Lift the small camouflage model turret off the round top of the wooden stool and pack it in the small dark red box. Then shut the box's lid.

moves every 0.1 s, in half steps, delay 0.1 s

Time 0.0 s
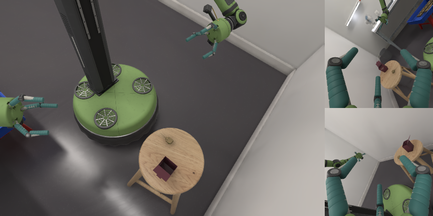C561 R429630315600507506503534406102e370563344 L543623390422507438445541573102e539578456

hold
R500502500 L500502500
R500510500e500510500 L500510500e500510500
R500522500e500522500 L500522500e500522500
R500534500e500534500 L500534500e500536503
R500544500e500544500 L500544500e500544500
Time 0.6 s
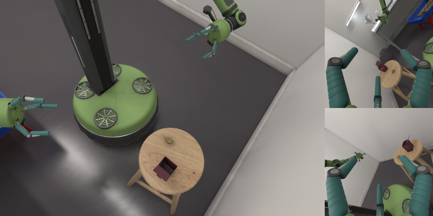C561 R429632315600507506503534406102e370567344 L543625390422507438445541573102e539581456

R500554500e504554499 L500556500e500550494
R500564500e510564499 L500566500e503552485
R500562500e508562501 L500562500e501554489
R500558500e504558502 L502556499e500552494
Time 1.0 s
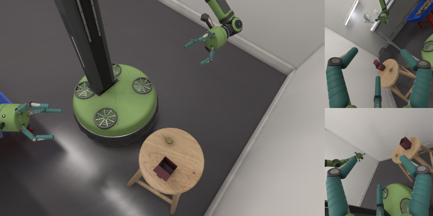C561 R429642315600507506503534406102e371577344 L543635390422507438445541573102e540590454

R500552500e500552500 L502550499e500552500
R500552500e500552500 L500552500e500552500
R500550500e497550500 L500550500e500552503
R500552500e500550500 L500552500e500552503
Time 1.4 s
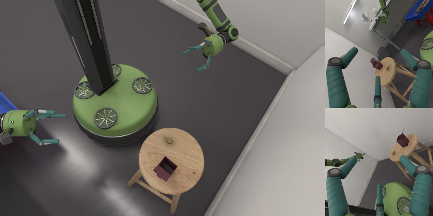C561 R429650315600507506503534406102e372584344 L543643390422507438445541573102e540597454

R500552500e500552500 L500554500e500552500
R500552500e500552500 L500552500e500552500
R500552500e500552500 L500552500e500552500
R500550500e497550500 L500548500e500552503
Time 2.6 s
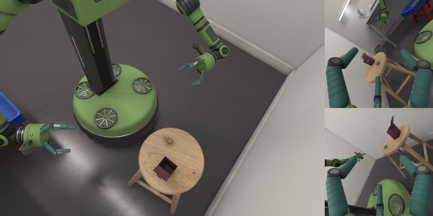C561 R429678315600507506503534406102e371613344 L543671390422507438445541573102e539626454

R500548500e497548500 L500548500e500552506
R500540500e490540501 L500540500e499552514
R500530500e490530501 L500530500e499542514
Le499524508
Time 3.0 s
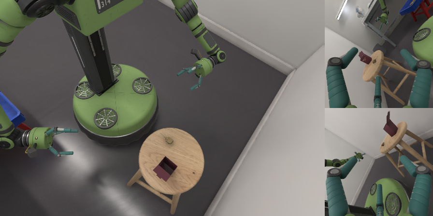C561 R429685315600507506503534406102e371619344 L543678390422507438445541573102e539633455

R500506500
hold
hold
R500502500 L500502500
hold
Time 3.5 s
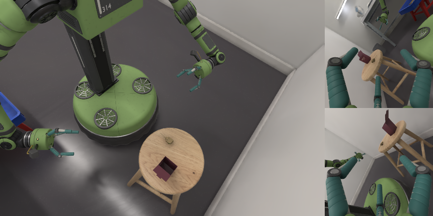C561 R429687315600507506503534406102e370621344 L543680390422507438445541573102e539636456

hold
R513500502503504503500
R531498505505508506500
R563498512508516512500
R589496518510524518500
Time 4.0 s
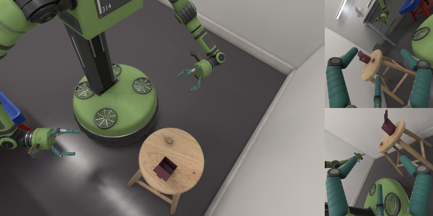C561 R432687316600509503500536407102e368619345 L543680390422507438445541573102e539636456

R610496521513530521500
R620496523515534524490
R625498522515534524500
R626500524516534525478
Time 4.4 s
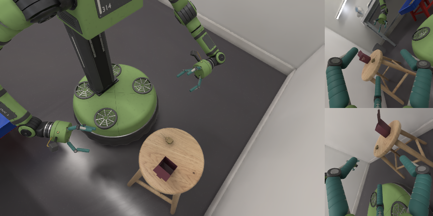C561 R451686319597521487479542412100e365617353 L543680390422507438445541573102e539636456

R626502524515534527500
R627502525515536527487
R627504525516536525500
R627506525515534524486
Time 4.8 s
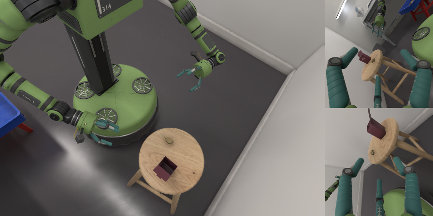C561 R470687322589535472458544421070e368624361 L543680390422507438445541573102e539636456

R626510527516534525500e621592604
R617510526515532524500
R584506521511522516500e601554566
R543504510e547524512
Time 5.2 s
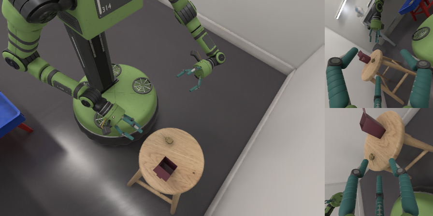C561 R492688326576550459437544436057e387640378 L543680390422507438445541573102e539636456

Re502506472
R503502500501502502495e490502458
R532506507505510509500e529516478
R573510514510520515500
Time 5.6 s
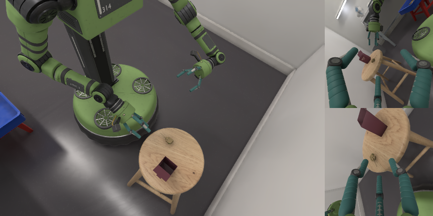C561 R497689328572555456432542441052e394643377 L543680390422507438445541573102e539636456

R592512518511524516500
R585510519510520515500
R558508516506512510500
R535504510
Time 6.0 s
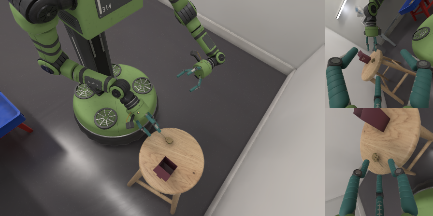C561 R511691330561563452421539452052e413648382 L543680390422507438445541573102e539636456

R517502504501502502500
hold
hold
hold
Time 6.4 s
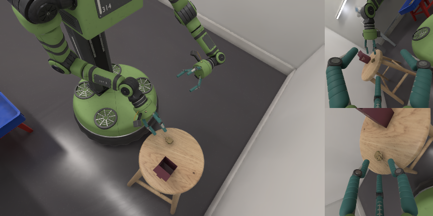C561 R515691331559565451420538454052e415649383 L543680390422507438445541573102e539636456

R503506497500500500485
R508514493500500500460
R512528490
R516538489
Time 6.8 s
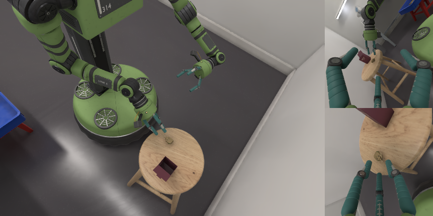C561 R515692331559564451420538454028e416649383 L543680390422507438445541573102e539636456

R515540490
R510536494
R505526496
R502516499
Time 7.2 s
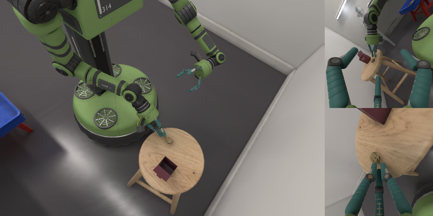C561 R518699329559564451420538454011e420650381 L543680390422507438445541573102e539636456

R500508500
hold
hold
R500500500500498500489
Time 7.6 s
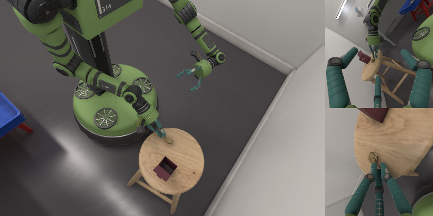C561 R518700329559564451420538454011e420650381 L543680390422507438445541573102e539636456

hold
hold
hold
hold
hold
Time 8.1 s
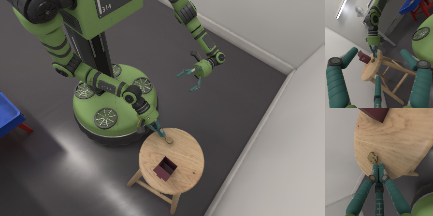C561 R518700329559564452420538453003e419650380 L543680390422507438445541573102e539636456

R499486498e501500507
R500470497501502502500
R499448490509502511500
R498428483517502520500
R501414470522500529500
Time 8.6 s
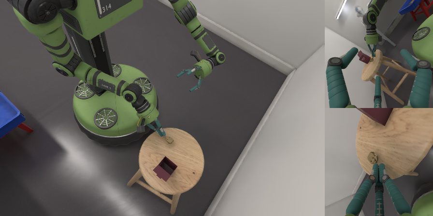C561 R518696328558566452419538454003e420650380 L543680390422507438445541573102e539636456

R500410463526498533500
R500414450528498536500e595502429
R499418440530500538500
R500426429531500536500
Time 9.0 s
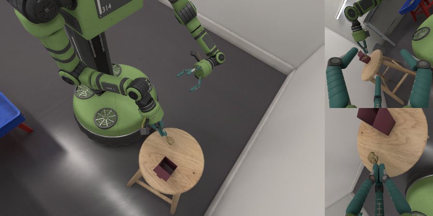C561 R517682322545581463413529459003e429651370 L543680390422507438445541573102e539636456

R500434421530500535500
R500448411530500535500
R502462407527500535500
R501478412523500530500
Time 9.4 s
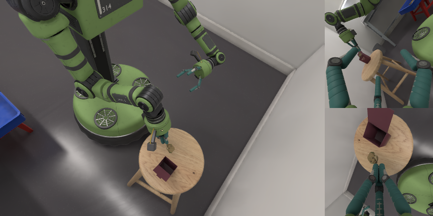C561 R517670309526594479409517463003e448647353 L543680390422507438445541573102e539636456

R500490423518500524500
R500498448512500514500
R500502469
hold
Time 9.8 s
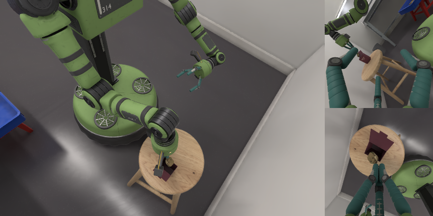C561 R517668295511599491407507465003e458638338 L543680390422507438445541573102e539636456

hold
hold
hold
R502504499501500502500 L498502491502498499500
R503510497503500503500 L497502481503496495500
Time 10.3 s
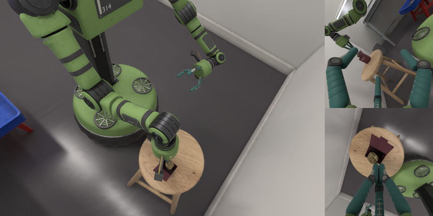C561 R517668294511599491407507465003e459637337 L543680390422507438445541573102e539636456

R506522495507500508500e519488497 L493504461506492492500
R508534493510500512500 L492504441510490487500
R509546492514500517500 L490506421514486483500
R511552491514500520500 L490508408514482480487
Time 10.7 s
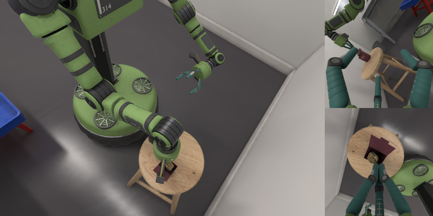C561 R518672293505600496406504465003e463634336 L542681383426514435444541572102e537637457

R509554492513500518500 L489508401516480479500
R508554493510500512500 L489506398516480476472
R503550497507500508500 L489504398517480477500
R502546499 L491504400517480477488
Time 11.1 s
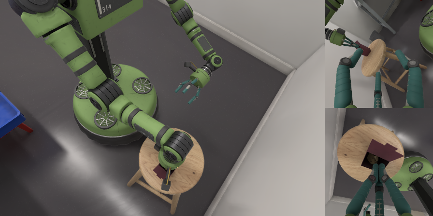C561 R520681292496600503406497465003e467629332 L540682368434528430442541570075e536638457

R500540500 L493504409516482479500
R500532500 L495502420513484481495
R500522500 L496502440508488485500
R500514500500500500510 L496500459505492490500
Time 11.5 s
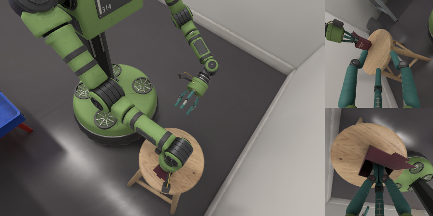C561 R520688292494600505406496465003e468628332 L539683352446542427440542568060e535639452

L500500479503496495500
L501500492
R500500500500500500495
hold
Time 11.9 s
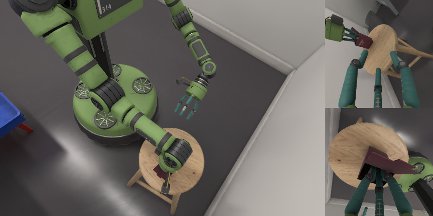C561 R520690292494600505406496465013e468628332 L538683347451547426440543567060e536639449

R500500500500500500495
hold
hold
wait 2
R500492500 L499500493502498499496
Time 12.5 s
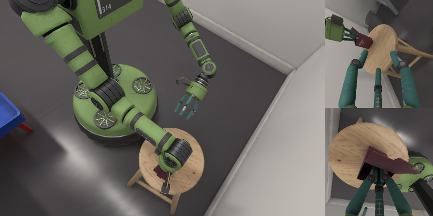C561 R520690292494600505406496465006e468628332 L538683347451546426440543567060e536639449

R500482500 L498502483503496495486
R500464500 L496502461506492492500
R499448498499500498500 L496504443510490487484e510492465
R496430493495496491500 L493504424513486484500
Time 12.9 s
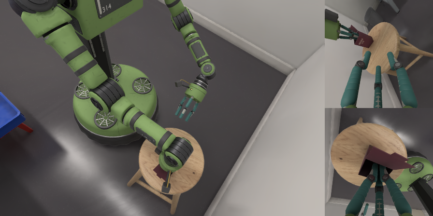C561 R520686292494600505406496465006e468628332 L538683343454550426439543567043e536639448

R490420485491494484500 L491506413514484480481
R482422473485490476500 L489506407516482479500
R475432461482486470500 L489506404517482477488
R467450449480484467500e421532481 L486508404517480477500
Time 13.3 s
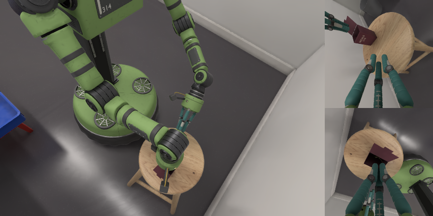C561 R518671288507600497408505460006e461633332 L536685326469562428438545565007e536636434

R462464443479484466500e403528470 L483508404515482477500
R461484439479484463500e387522463 L480510406511486482500
R464502439479484463500e383518468 L476512410508490488500
R472528445479484463500e388518483 L476514423
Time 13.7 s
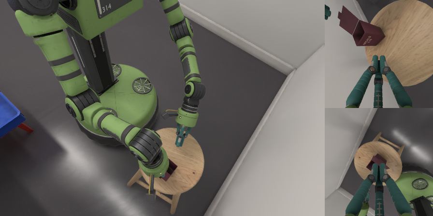C561 R511667277529595485415518450006e443637326 L533686309483570430438547562006e531633417

R481546456480484464500e395514495 L475516437
R495558470480484464500e410512503 L482514457
R504558480481486469500e427508507 L485510470
R508546491485490476500e450504506 L491506484
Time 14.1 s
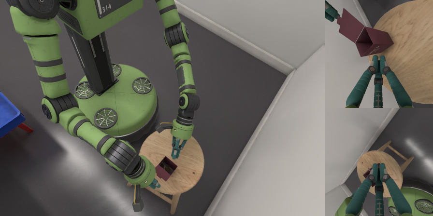C561 R509674271547586479424527441006e430639326 L529689301484571431437547562006e526629407

R507530496490494485500e467500502 L494502490
hold
hold
hold
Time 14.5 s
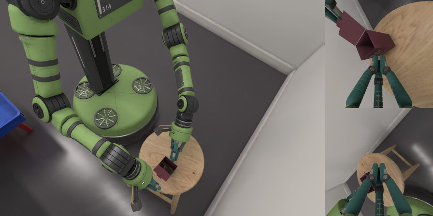C561 R510679271555580476429530436006e423639326 L528689299484571431437547562006e524628404

hold
R504496505 L499500498
R508494512e495496494 L497500497
R513486518e492494491
R511480519e492492488
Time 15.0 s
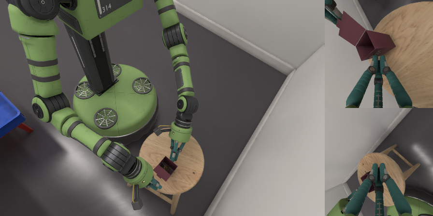C561 R511679272555580476429530436006e423639326 L528689299484571431437547562006e524628404

R511476519
R510476521
R511476522
R510478523
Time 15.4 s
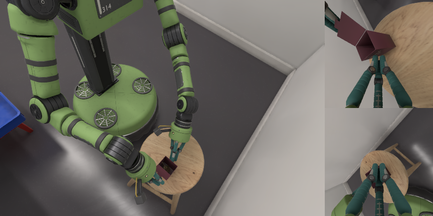C561 R513675275555580476429530436006e422638325 L528689299484571431437547562006e524628404

R512480526
R514482525
R518486527
R522490529
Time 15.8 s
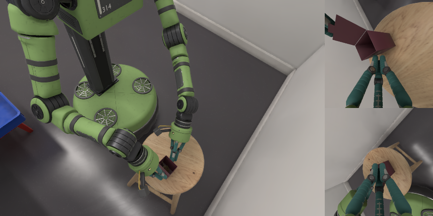C561 R515671280555580476429530436006e423639325 L528689299484571431437547562006e524628404

R523498533
R526506536
R528518539
R528526539
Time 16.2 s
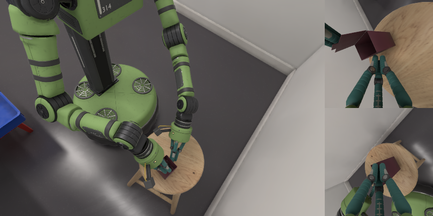C561 R520672286555580476429530436006e426640328 L528689299484571431437547562006e524628404

R523534533e516516528 L504498507
R516536525 L509494516
R510532515 L518490530
R504526507 L523484539
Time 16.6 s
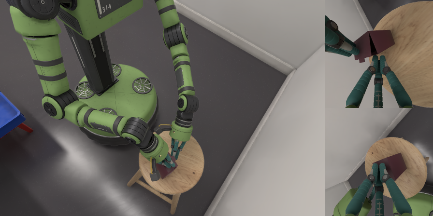C561 R523677290555580476429530436006e428642331 L528688300484571431437547562006e525629405

R501518504 L524486537
R500512503 L518488530
R498508501 L510494518
hold
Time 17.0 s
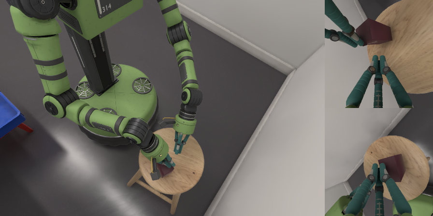C561 R523679291555580476429530436006e428643332 L532686306485571431437547562006e529632413

hold
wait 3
L502502499
hold
hold
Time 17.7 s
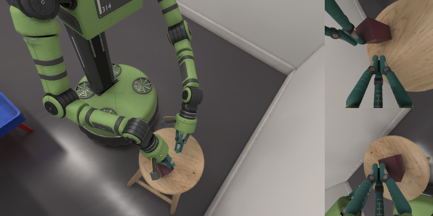C561 R523679291556580476429530436006e428643332 L533686307484571431437547562006e530632414

hold
R498498501 L504496505
R497484500 L506490513
R494458502 L513478531
R490430503500500500540 L518468545500500500540
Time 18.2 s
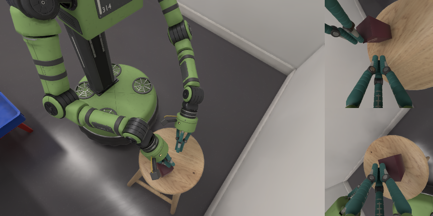C561 R523677291555580476429530436006e428642331 L534685309484571431437547562006e531633416

R475414511500500500540e485492486 L522456560500500500540
R461412515500500500540e475494490 L526452567500500500540
R450420522500500500540 L526452567500500500540
R447430521500500500540 L524458561500500500540
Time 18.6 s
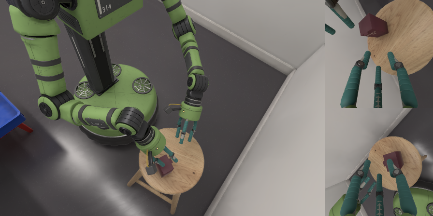C561 R518664293555580476429530436052e425641330 L537678318485571431437547562052e535634425

R456448519500500500540 L518468545500500500540e526494546
R468466512501500502525 L510480531500500500520
R482484507 L506488516
R491494502
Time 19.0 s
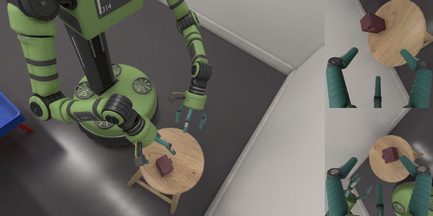C561 R511655296555580476429530436102e420640328 L540672326485571431437547562102e540634434

hold
hold
hold
hold
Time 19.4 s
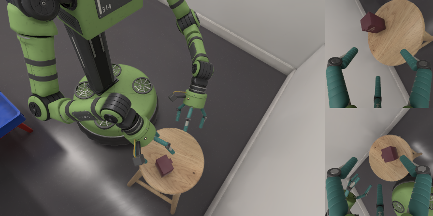C561 R511655297555580476429530437102e419640328 L540672326485571431437547562102e541633435

hold
hold
hold
hold
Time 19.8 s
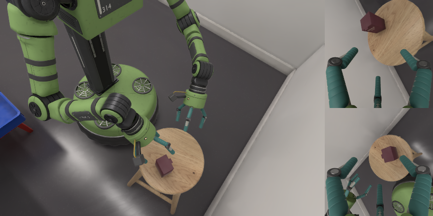C561 R511655297555580476429530436102e419640328 L541672326485571431437547562102e541633435

done
